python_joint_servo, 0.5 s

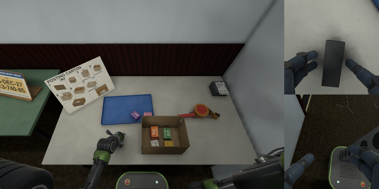R joints -106 -58 125 30 -100 -13, -37 -286 115, -58 2 -81, -19 97 15, 67, tips 0 -43 145, 12 41 146, -12 41 147. L joints -12 -25 104 17 -41 139, 358 163 29, 10 14 -99, 77 -64 -1, 54, tips 0 36 145, 12 -35 147, -12 -35 147. Torso joints 724. Base. Head 0 55. Camera 103 -1 959, 57 0 -82, 0 -100 0
right.servo_j([-1.857, -1.015, 2.181, 0.519, -1.743, -0.234])
right.gripper.move(0.067)
right.move_thumb(0.000, -0.043, 0.145)
right.move_index(0.012, 0.041, 0.146)
right.move_middle(-0.012, 0.041, 0.147)
left.servo_j([-0.205, -0.438, 1.822, 0.289, -0.716, 2.432])
left.gripper.move(0.054)
left.move_thumb(0.000, 0.036, 0.145)
left.move_index(0.012, -0.035, 0.147)
left.move_middle(-0.012, -0.035, 0.147)
torso.move(0.724)
base.move(0.000, 0.000, 0.000)
head.move(0.001, 0.960)

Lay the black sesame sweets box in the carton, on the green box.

right.servo_j([-1.853, -1.015, 2.181, 0.517, -1.745, -0.237])
right.gripper.move(0.068)
right.move_index(0.012, 0.042, 0.146)
right.move_middle(-0.012, 0.042, 0.147)
left.servo_j([-0.402, -0.472, 1.799, -0.137, -0.554, 2.801])
left.move_index(0.012, -0.035, 0.146)
left.move_middle(-0.012, -0.035, 0.146)
head.move(0.003, 0.960)
